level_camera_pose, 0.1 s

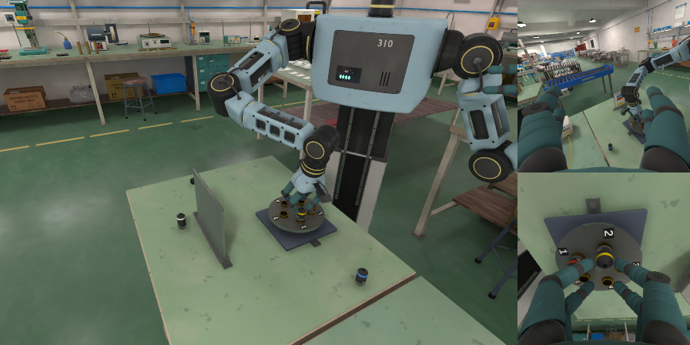R 125 501 673, -11 96 24, -91 0 -41, 27, tips 19 -22 131, 19 22 131, -19 22 131, -19 -22 131. L 452 120 513, -100 7 -2, -1 16 99, 112, tips 19 66 131, 19 -66 131, -19 -66 131, -19 66 131. Base. Camera 596, 1 51 86, 100 -2 0
R531625418489596524409500459027t500500500i500500500m500500500r500500500 L613530378400507498499516599112t500500500i500500500m500500500r500500500 B500500500

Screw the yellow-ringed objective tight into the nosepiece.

R529625417477596514448500414027m500499500
